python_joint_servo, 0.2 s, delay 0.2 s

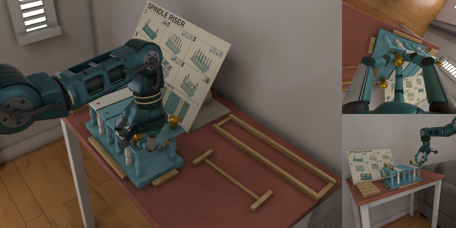R joints -74 30 63 -13 -95 -84, 167 467 164, -42 18 -89, -82 35 45, 22, tips 0 -20 152, 17 10 152, -17 10 152. Torso joints 823. Base. Camera 609 -45 763, -44 65 -62, 82 57 1
arm.servo_j([-1.299, 0.532, 1.101, -0.228, -1.657, -1.460])
arm.gripper.move(0.022)
arm.move_thumb(0.000, -0.020, 0.152)
arm.move_index(0.017, 0.010, 0.152)
arm.move_middle(-0.017, 0.010, 0.152)
torso.move(0.823)
base.move(0.000, 0.000, 0.000)

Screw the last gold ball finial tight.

arm.servo_j([-1.342, 0.428, 1.282, -0.117, -1.908, -0.545])
arm.gripper.move(0.008)
arm.move_thumb(0.000, -0.011, 0.148)
arm.move_index(0.004, 0.003, 0.146)
arm.move_middle(-0.003, 0.001, 0.145)
